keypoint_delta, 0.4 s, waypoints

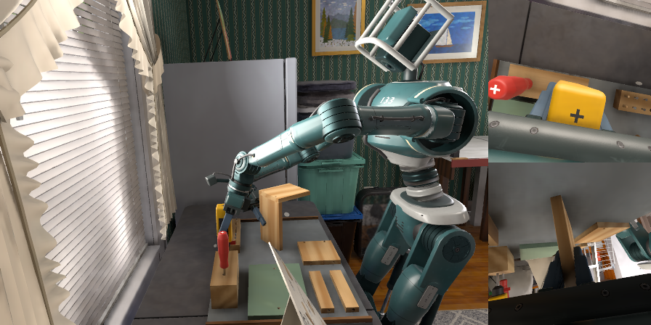R 58 516 1216, 42 59 -69, 86 0 52, 15. L -79 426 965, -38 92 1, 3 0 100, 42. Base. Camera 1351, -1 23 97, 100 4 0

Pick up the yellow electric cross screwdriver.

R500501500513500508488500493 L500435504500500490501500509 B500500500
